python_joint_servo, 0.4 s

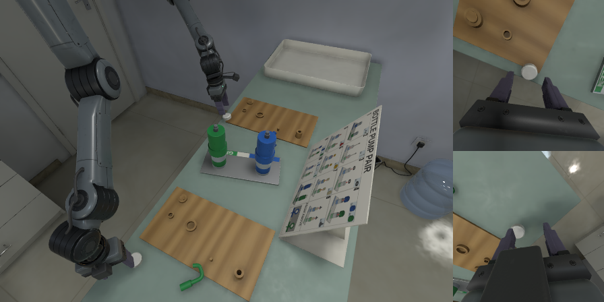R joints 9 -3 76 69 25 -67 -45, 179 -570 58, 0 0 -100, -81 -59 0, 60. L joints 1 29 -54 86 -12 -52 -111, 311 142 61, 23 -5 -97, -1 -100 5, 60. Torso joints 719. Base. Camera 531 -662 724, -17 63 -76, 97 22 -4
right.servo_j([0.166, -0.044, 1.318, 1.200, 0.443, -1.167, -0.781])
right.gripper.move(0.060)
left.servo_j([0.013, 0.500, -0.936, 1.503, -0.215, -0.916, -1.942])
left.gripper.move(0.060)
torso.move(0.719)
base.move(0.000, 0.000, 0.000)

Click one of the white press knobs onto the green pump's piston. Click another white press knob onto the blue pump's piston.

right.servo_j([0.149, -0.121, 1.255, 1.301, 0.498, -1.192, -0.775])
